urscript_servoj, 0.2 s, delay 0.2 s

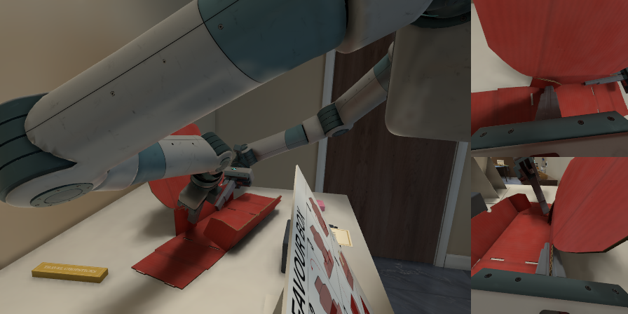R joints 48 34 -73 59 133 -65 80, 611 -128 19, -12 87 -47, 99 10 -6, 3. L joints 58 31 -95 114 23 -64 108, 568 27 46, 50 -31 -81, 9 -91 40, 0. Torso joints 815. Base. Camera 55 575 393, 55 -80 -23, -82 -57 2
servoj([0.8409, 0.5955, -1.2673, 1.0267, 2.3132, -1.1305, 1.3887]) # right
rq_move(250) # right
servoj([1.0048, 0.5455, -1.6637, 1.9866, 0.4039, -1.1088, 1.8763]) # left
rq_move(255) # left
set_torso([0.815])
set_base([0.000, 0.000, 0.0000])

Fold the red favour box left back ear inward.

servoj([0.8236, 0.5803, -1.2603, 0.9900, 2.3177, -1.1373, 1.3529]) # right
rq_move(255) # right
servoj([1.0185, 0.5243, -1.6683, 1.9652, 0.4146, -1.1245, 1.8734]) # left
set_torso([0.814])
set_base([0.000, 0.000, -0.0004])
